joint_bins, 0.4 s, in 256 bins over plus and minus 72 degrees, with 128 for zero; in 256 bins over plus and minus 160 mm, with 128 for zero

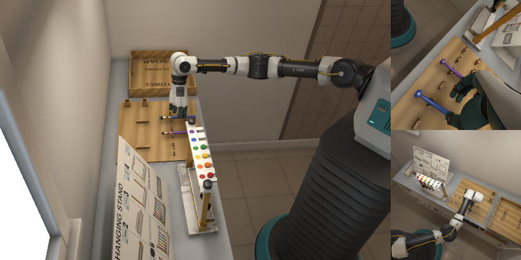R joints 21 69 58 82 -90 -86, 331 -683 83, -11 -27 -95, 54 79 -29, 25, tips 15 26 124, 24 67 125, 6 67 125, -10 40 66, -21 39 59. Torso joints 345. Base. Camera 1075 166 1016, -52 -52 -68, -74 67 6

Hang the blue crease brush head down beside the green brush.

142 118 107 111 127 114 67 128 128 128 128 128 128 128 128 128 128 128 128 128 128 128 128 128 128 128
